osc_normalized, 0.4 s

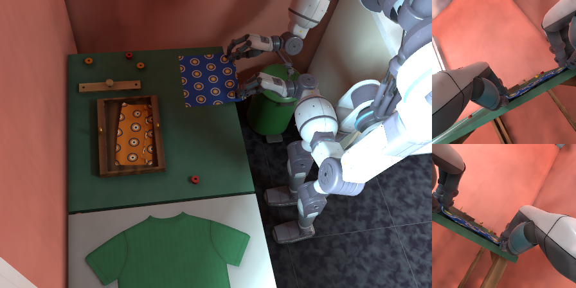R 333 -438 23, 82 1 -57, 57 -1 82, 0, tips 18 48 153, 30 59 154, 4 59 154. L 330 -251 23, 82 0 -57, -57 0 -82, 0, tips 20 -50 153, 31 -62 155, 6 -60 153. Base. Camera 724 698 1349, -17 -48 -86, -98 16 11

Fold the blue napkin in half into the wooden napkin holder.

[-0.003, 0.001, 0.115, 0.000, 0.000, 0.000, 1.00, 0.000, 0.000, 0.000, 0.000, 0.000, 0.000, 0.000, 0.000, 0.000, 0.000, -0.006, 0.116, 0.000, 0.000, 0.000, 1.00, 0.000, 0.000, 0.000, 0.000, 0.000, 0.000, 0.000, 0.000, 0.000, 0.000, 0.000, 0.000]
